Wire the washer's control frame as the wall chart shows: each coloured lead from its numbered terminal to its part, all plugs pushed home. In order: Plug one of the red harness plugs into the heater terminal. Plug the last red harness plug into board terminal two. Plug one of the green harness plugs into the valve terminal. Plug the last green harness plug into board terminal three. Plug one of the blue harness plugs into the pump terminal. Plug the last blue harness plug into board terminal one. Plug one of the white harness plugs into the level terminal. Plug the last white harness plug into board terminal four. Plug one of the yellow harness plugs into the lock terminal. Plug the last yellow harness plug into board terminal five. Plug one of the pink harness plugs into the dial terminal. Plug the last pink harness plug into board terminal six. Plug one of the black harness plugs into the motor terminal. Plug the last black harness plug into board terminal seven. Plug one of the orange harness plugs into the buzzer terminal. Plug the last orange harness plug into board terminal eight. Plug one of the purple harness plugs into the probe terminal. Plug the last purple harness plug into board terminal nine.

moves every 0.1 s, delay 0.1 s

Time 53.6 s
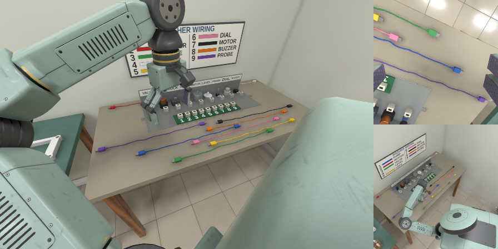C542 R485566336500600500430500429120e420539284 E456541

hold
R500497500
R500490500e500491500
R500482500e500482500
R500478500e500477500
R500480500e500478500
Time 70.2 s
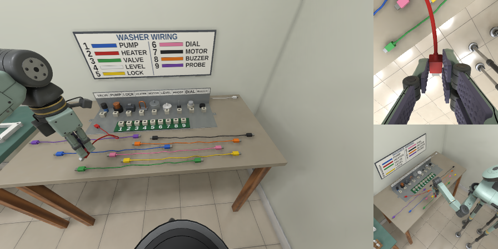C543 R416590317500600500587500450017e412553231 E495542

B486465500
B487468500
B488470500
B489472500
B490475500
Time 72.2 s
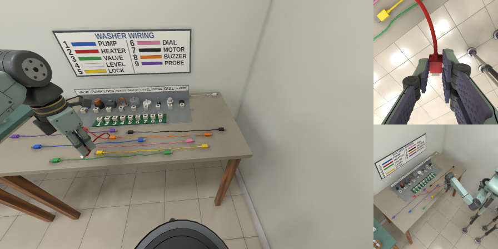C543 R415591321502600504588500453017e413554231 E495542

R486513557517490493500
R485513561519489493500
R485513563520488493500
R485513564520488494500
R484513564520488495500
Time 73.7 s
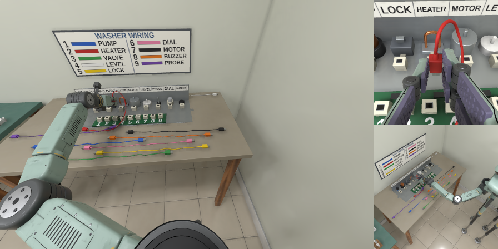C543 R389611419493553585600500508017e413591277 E495542

R497522533503498501500
R498522519
R498513507
R500505502
hold
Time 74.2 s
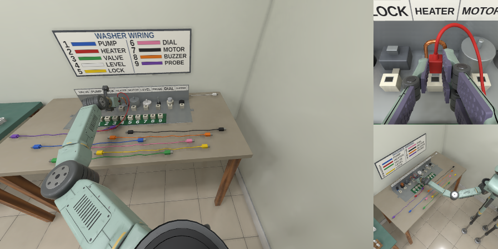C543 R387620431490549586599501511017e421596292 E495542

hold
R500503497501500499500
R499507495502500499500
R499509498502500499500
R500508502
R501508504
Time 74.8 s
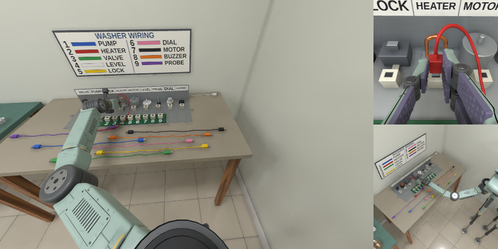C543 R387623430491548587599500511017e420598290 E495542

R499507504
R499506502
R500505500
hold
hold
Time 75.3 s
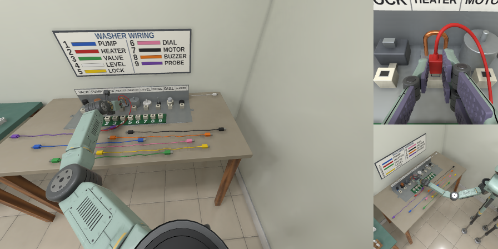C543 R387626431491547588599499511017e421600292 E495542

hold
R501506499
R501509499
R500512499498500500500
R500512499497500500500
R500515499
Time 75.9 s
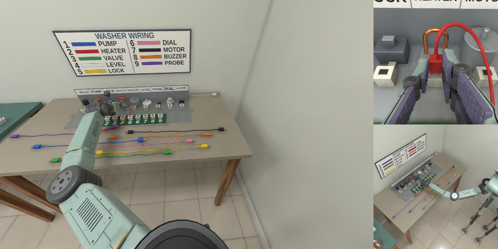C543 R387627431490547588599500511017e421601292 E495542

R500517499496500499500
R500514500
hold
hold
R500507500498500500500
R500502500499500500512
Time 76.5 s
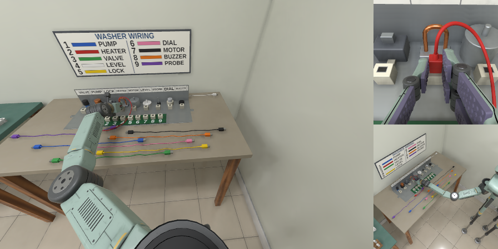C543 R387628431491547588599500511017e421601292 E495542

R500501500
R500500500
hold
R500497498
R501490490
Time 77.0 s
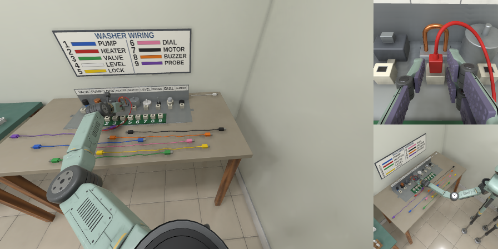C543 R387628431491547587599500511029e421601292 E495542

R502477480
R501459475
R502447473
R504452464
R504460452498500499500
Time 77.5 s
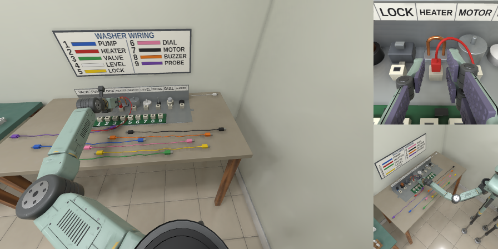C543 R388613421490548587599500511029e415594280 E495542

R504474443495500499500
R506484439491501499500
R512492441485506499500
R518496448480511499500
R526499460476517500500
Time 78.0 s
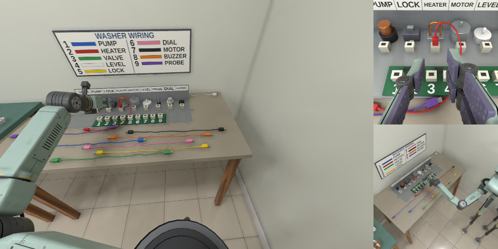C543 R392600392492558581600500509029e408585256 E495542

R533501472476522501500
R537502479477526503500
R538502481477528505500
R538502484478528507500
R538502486480528509500
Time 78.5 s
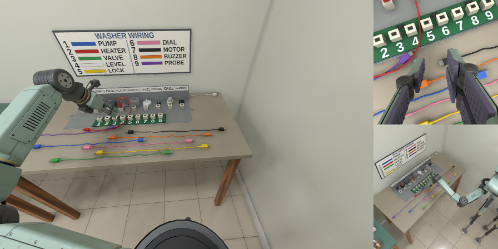C543 R409600377515586549595501470029e409572261 E495542

R538503487481527511500
R539502488482527513500
R539502489483527514500
R538502490485526515500
R539502492487526517500
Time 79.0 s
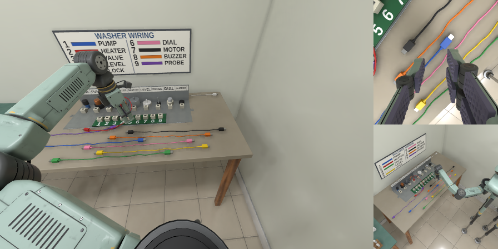C543 R430601370509599509569500428029e415561277 E495542

R539502493489527518500
R538502494491527519500
R536503494493526520500
R531504495496525519500
R524505496497522517500
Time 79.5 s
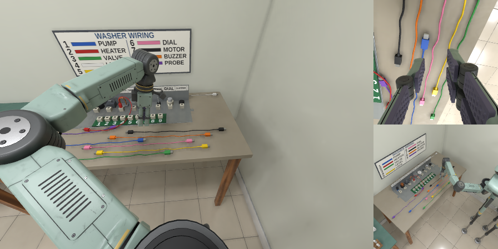C543 R450603367474596493527500404029e425551291 E495542

R515507498498517513500
R508507499499512510500
R502504500500506505500
hold
hold
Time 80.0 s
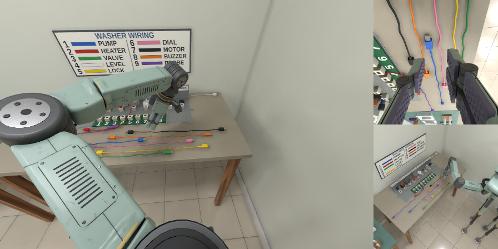C543 R457606366452588500499500400029e430547295 E495542

hold
hold
B500502500
B501506500
B502510500
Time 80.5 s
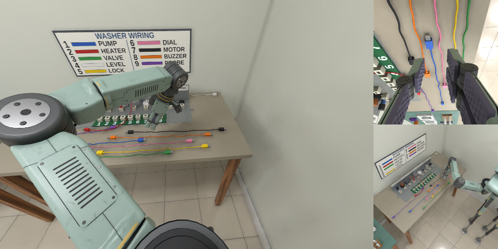C543 R457606366453588500499500400029e430547295 E495542

B502514500
R500501500 B503517500
B503521500
B504525500
B504528500
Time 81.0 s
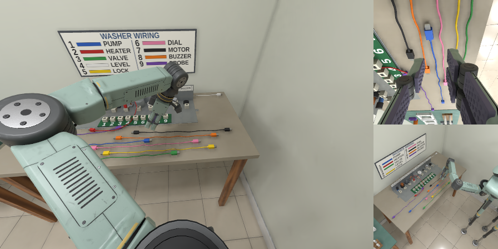C543 R457606366453588500499500400029e432547295 E495542

B505531500
B505534500
B506536501
B506539501
B506540500
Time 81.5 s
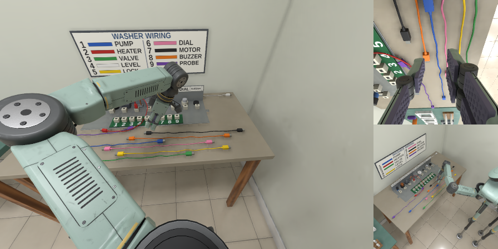C543 R457606366453588500499500400029e432547295 E495542

B507542500
B507543500
B507544500
B507544500
B507545500
